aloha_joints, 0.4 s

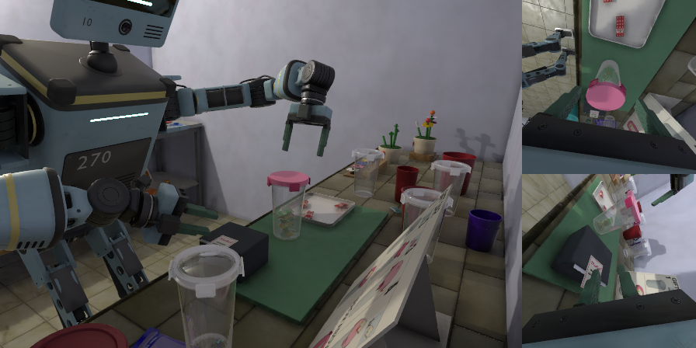R joints 101 55 -95 127 -148 19 -35, 481 -59 140, 46 80 -39, 36 23 90, 31. L joints 125 53 -85 87 112 -91 -57, 545 282 244, -2 -34 -94, 100 -7 0, 96. Torso joints 404. Base. Camera 898 -572 450, -47 83 -29, 87 50 2
[2.188, 0.923, -1.479, 1.516, 1.949, -1.594, -1.001, 0.88, 1.769, 0.958, -1.653, 2.209, -2.579, 0.336, -0.610, 0.28, 0.404, 0.000, 0.000, 0.000]

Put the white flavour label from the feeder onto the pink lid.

[2.185, 0.923, -1.481, 1.515, 1.948, -1.593, -1.003, 0.88, 1.570, 1.131, -1.534, 2.246, -2.598, 0.189, -0.914, 0.28, 0.405, 0.000, 0.000, 0.000]
